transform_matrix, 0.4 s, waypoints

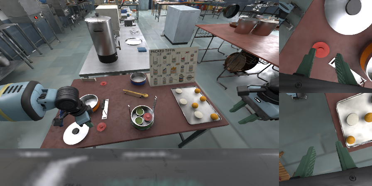R 310 -400 246, 0 0 -100, 100 4 0, 42. L 347 271 104, 0 1 -100, 83 55 0, 40. Base. Head 0 49. Camera 130 0 589, 66 0 -75, 0 -100 0
right matrix: -0.044 0.999 0.002 0.310 0.999 0.044 -0.001 -0.400 -0.001 0.002 -1.000 0.246; gripper: 0.042
left matrix: -0.551 0.835 -0.001 0.347 0.835 0.551 0.007 0.271 0.006 0.003 -1.000 0.104; gripper: 0.040
base: 0.000 0.000 0.000
head: 0.000 0.849

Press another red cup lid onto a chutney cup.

right matrix: -0.044 0.999 0.003 0.310 0.999 0.044 0.000 -0.400 0.000 0.003 -1.000 0.246
left matrix: -0.598 0.801 0.006 0.357 0.801 0.598 -0.001 0.240 -0.004 0.004 -1.000 0.070
head: 0.000 0.848
